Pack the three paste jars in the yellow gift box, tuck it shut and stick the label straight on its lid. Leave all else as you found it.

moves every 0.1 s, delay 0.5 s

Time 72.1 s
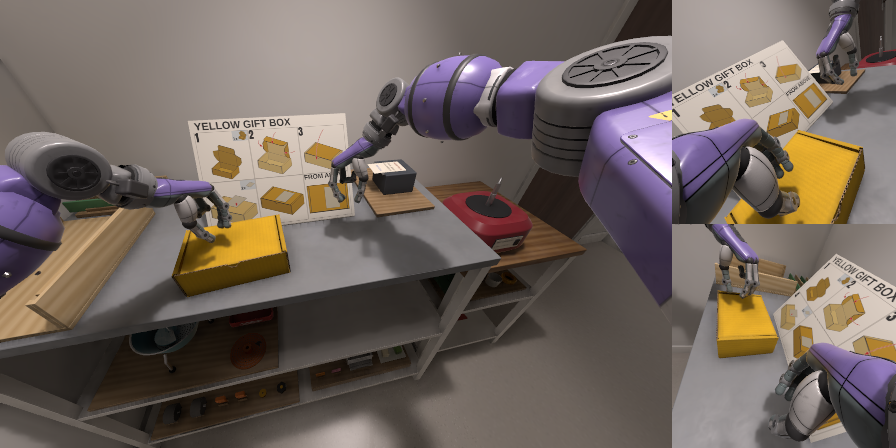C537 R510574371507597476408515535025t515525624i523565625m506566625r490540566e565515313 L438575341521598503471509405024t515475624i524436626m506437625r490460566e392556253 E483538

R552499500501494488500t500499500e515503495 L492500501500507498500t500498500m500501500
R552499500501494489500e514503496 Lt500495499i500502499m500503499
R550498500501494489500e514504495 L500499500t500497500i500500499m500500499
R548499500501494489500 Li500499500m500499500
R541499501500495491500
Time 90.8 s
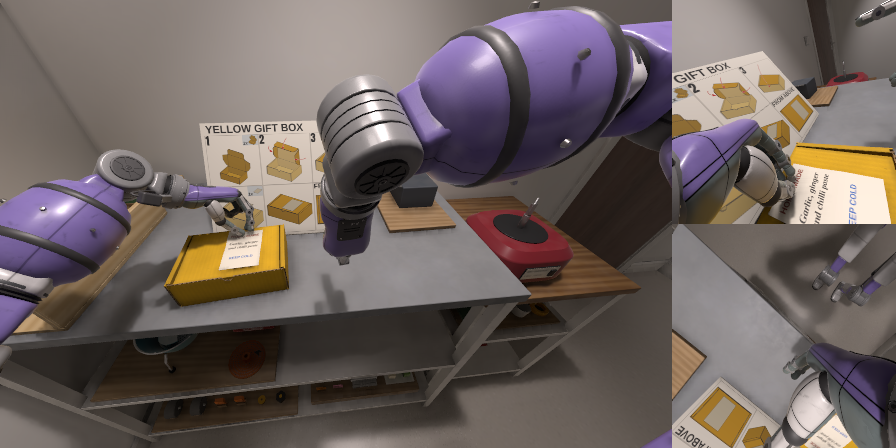C537 R502561332480540590508592461096t516488623i524606624m506606626r490540566e577508307 L446585354532595496439518423004t515463624i524443625m506444625r490460566e406561268 E483538

hold
hold
hold
L499507500t495508501
L499506499
L501506491
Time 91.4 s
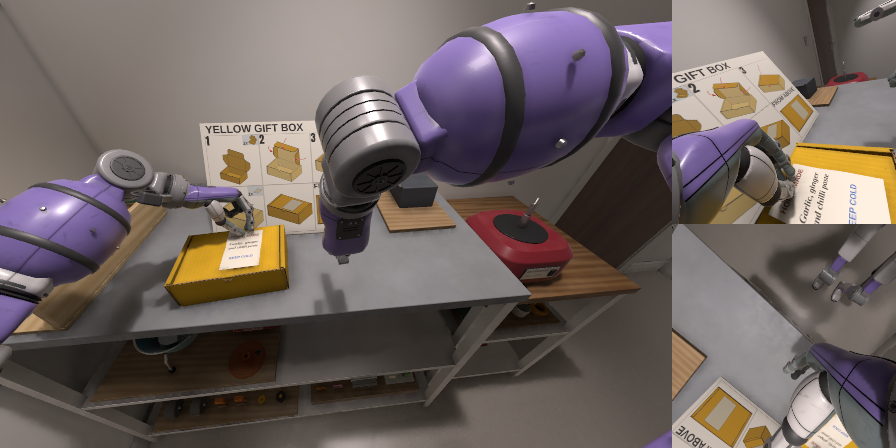C537 R501561333480540590508592461096t516488623i524606624m506606626r490540566e576508307 L446585354532595496439518423004t515462625i524443625m506444625r490460566e406561268 E483538

L502506482t496508501e486506484
L503506477t499509502
L504506475t501510502
L504506476t503510502
L504506476t504510502
L504506476t504510503
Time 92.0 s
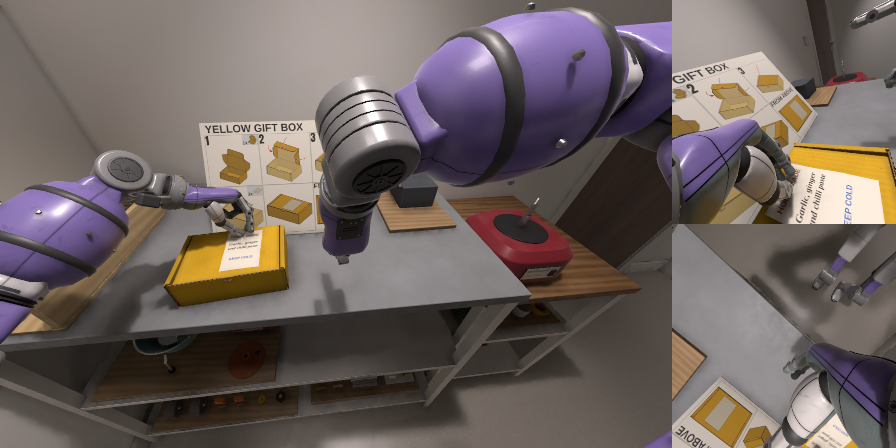C537 R501561333480540590508592461096t516488623i524606624m506606626r490540566e576508306 L447585350532595496439518423002t510461623i524443625m506444625r490460566e404561264 E483538

L505506476t504509503
L505506477
L504506477t503508502
L502506485
L501505493
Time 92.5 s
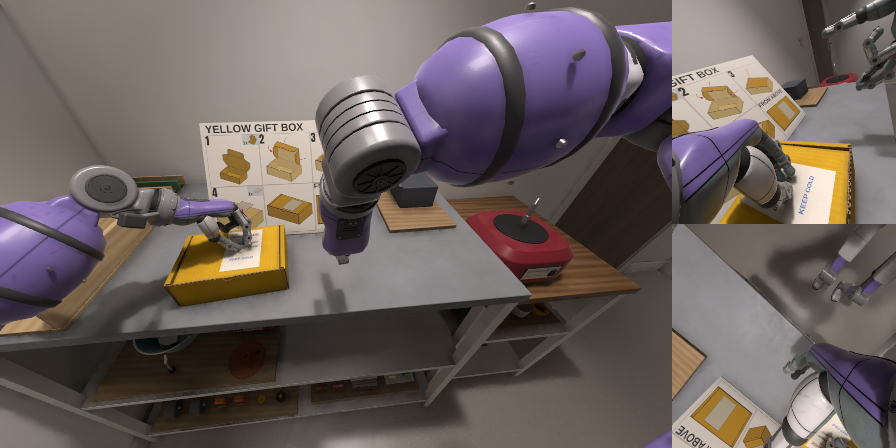C537 R501561333480540590508592461096t516488623i524606624m506606626r490540566e577508307 L449585338532595497439518423004t513463624i524443625m506444625r490460566e397564255 E483538

hold
hold
L498493498t501512502i500497500m500497500
L494482496
L480473492t500511500i500492500m500492500
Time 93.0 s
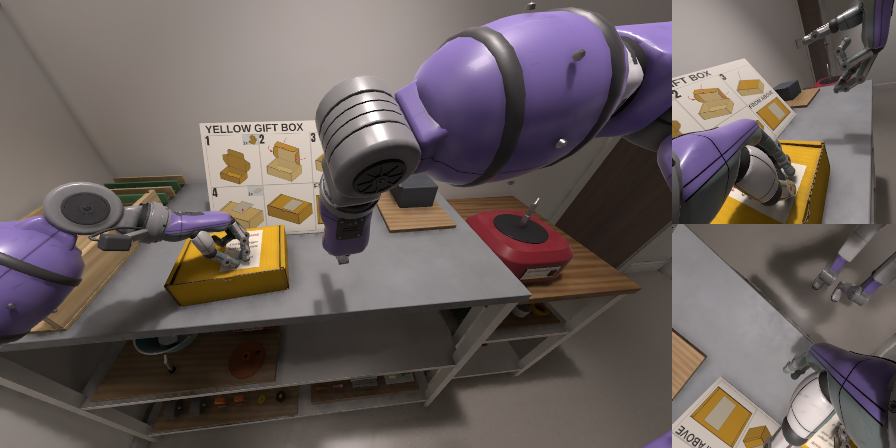C537 R501561333480540590508592461096t516488623i524606624m506606626r490540566e577508307 L451586331532595497439518423004t516462624i524443625m506444625r490460566e394566249 E483538

L467473486t499507498i500488500m500488500e485483485
L456475482t499509498i500484500m500484500e482482478
L452478481t499512499i500483500m500483500
L451479481t499515500i500483500m500483500
L454480481t500516500i500483500m500483500
L461484483t500517500i500483500m500483500
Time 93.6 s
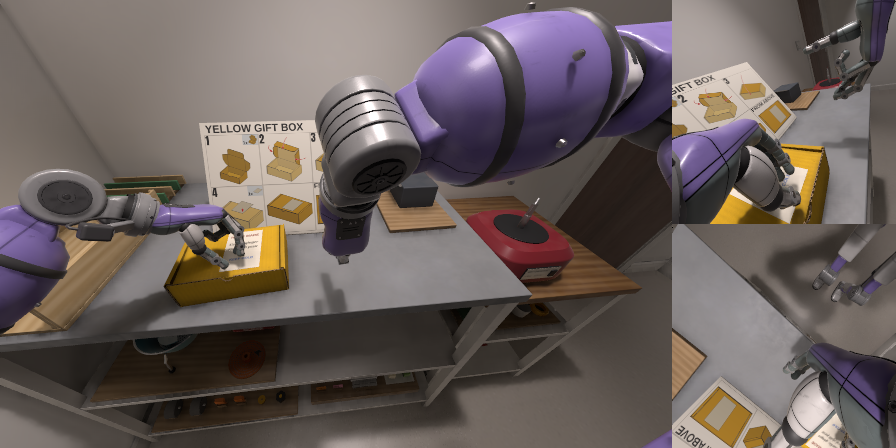C537 R501561332480540590508592461096t516488623i524606624m506606626r490540566e576508306 L447580329532595496439517423021t516475626i524439625m507439625r490460566e392563248 E483538

L469487487t500517499i500484499m500483500
L483493493t500513499i500488499m500487500
hold
hold
hold
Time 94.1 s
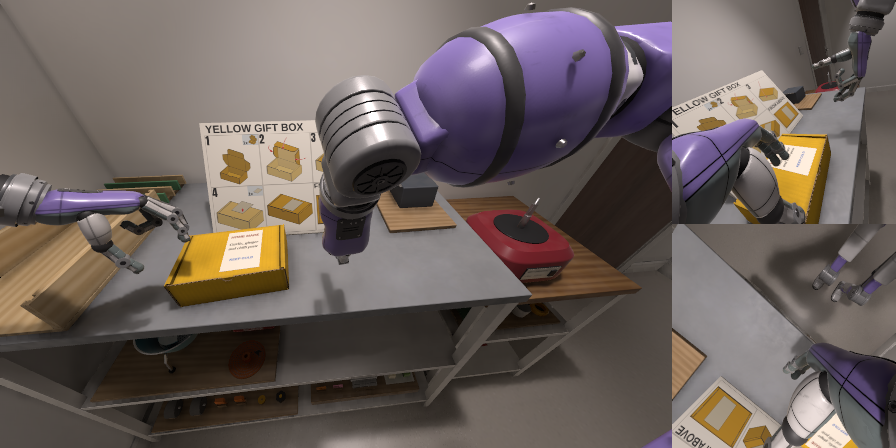C537 R501561333480540590508592461096t516488623i524606624m506606626r490540566e577508306 L424568319532595496439518423066t515494625i524412626m507413625r490460566e384555237 E483538

hold
hold
hold
hold
hold
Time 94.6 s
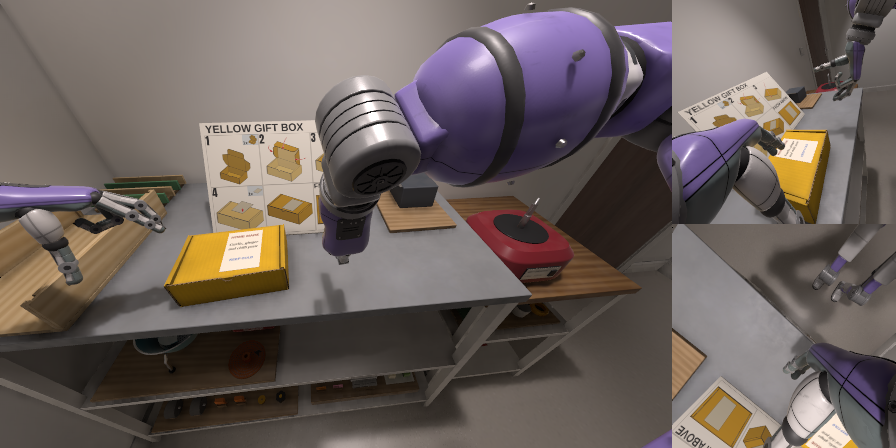C537 R501561333480540590508592461096t516488623i524606624m506606626r490540566e577508306 L415564315532595496439517423096t515512623i524394624m507394626r490460566e382553233 E483538

hold
hold
hold
hold
hold
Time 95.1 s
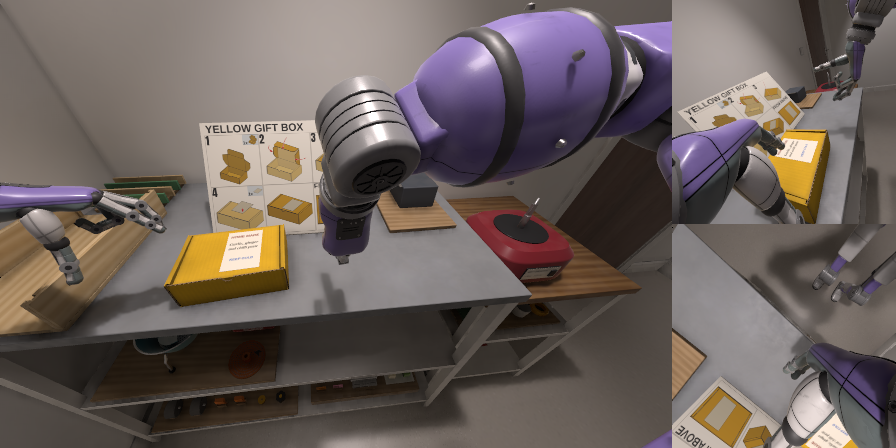C537 R501561333480540590508592461096t516488623i524606624m506606626r490540566e577508306 L416564315532595496439517423096t515512623i524394624m507394626r490460566e382553234 E483538

hold
hold
hold
hold
hold
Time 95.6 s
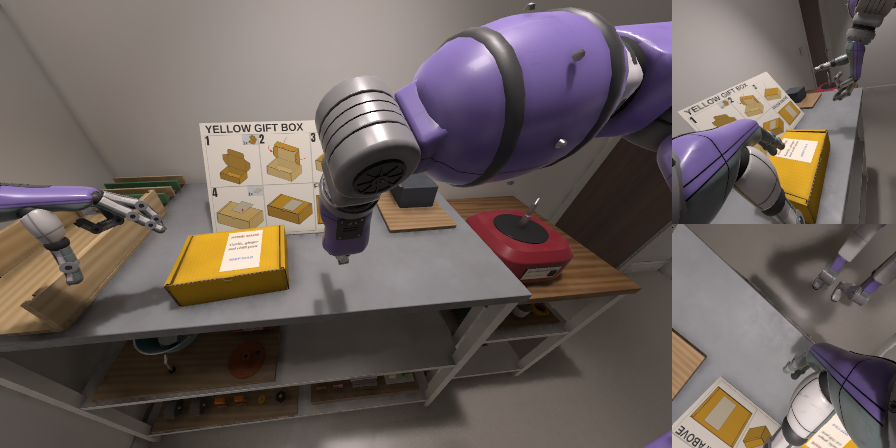C537 R501561333480540590508592461096t516488623i524606624m506606626r490540566e577508306 L416564315532595496439517423096t515512623i524394624m507394626r490460566e382553234 E483538

done
